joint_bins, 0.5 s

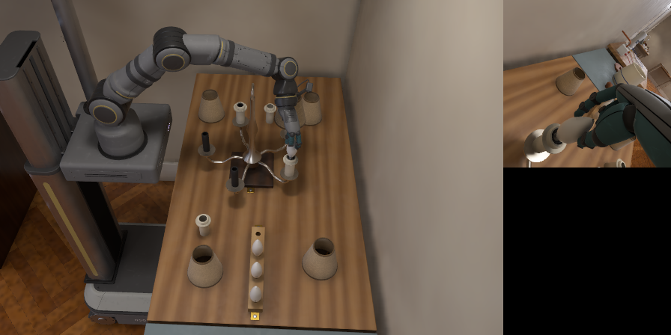R joints 3 41 18 78 128 -73 -68, 572 -25 235, 2 0 -100, 18 -98 1, 6, tips 1 27 105, 24 52 105, 5 38 58. Torso joints 591. Base. Camera 481 -927 1165, -2 65 -76, 100 4 1

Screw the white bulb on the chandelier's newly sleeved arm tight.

128 128 128 128 128 128 128 0 132 128 126 123 129 128 128 128 128 128 128 128 128
